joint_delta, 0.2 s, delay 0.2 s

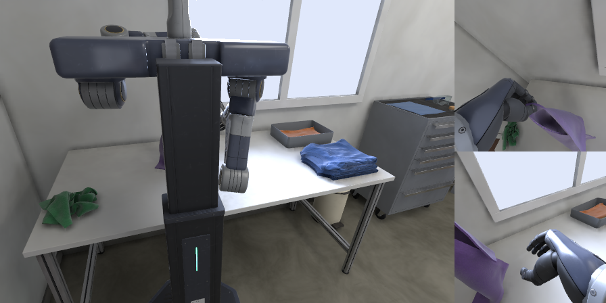R joints 33 -21 -21 132 12 -58 37, 426 -175 1044, 47 55 -69, 78 -63 3, 39, tips 15 20 124, 21 74 125, 4 74 125, -12 75 122, -28 77 109. L joints -8 110 -97 64 72 -115 114, 536 2 1233, 7 10 -99, -60 -79 -12, 0, tips 18 -45 124, 22 -54 127, 3 -48 126, -12 -47 121, -28 -49 109. Torso joints 692. Base. Camera -680 74 1491, 85 -26 -46, -27 -96 4

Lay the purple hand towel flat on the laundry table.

R497455337477220602730499t500500500i500500500m500500500r500499500l500500500 L499501500498500499499501t503460474i496528486m502513492r500500500l500500500 T499 B500500500
